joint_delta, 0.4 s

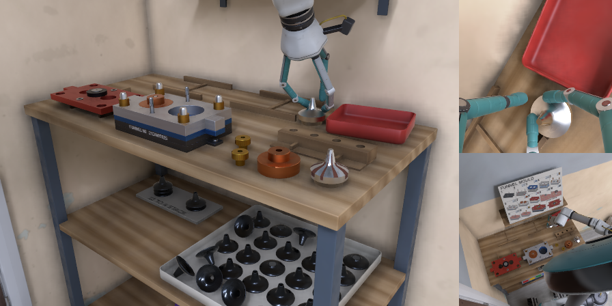R joints 108 42 -110 86 -100 53 39, 746 -160 39, 49 10 -87, -85 -15 -50, 23, tips 0 -18 200, 17 7 199, -17 5 199. Torso joints 250. Base. Camera 12 -693 311, 62 68 -39, 74 -68 -2

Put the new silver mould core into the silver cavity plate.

R519460488505477604717502t500500500i499504500m503510501 B500500500
